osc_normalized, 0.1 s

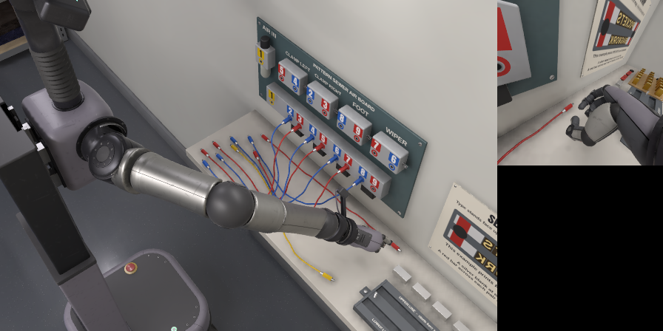R 526 -519 65, 56 21 -80, 36 -93 0, 8, tips 15 25 90, 15 54 91, 6 36 62, -8 34 55. Base. Camera -143 -952 1269, 36 52 -77, 80 -60 -4

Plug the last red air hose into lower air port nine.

[0.024, 0.002, -0.039, 0.000, 0.000, 0.000, 0.81, 0.000, 0.000, 0.000, 0.000, 0.000, 0.000, 0.000, 0.000, 0.000, 0.000, 0.000, 0.000, 0.000, 0.000, 0.000]
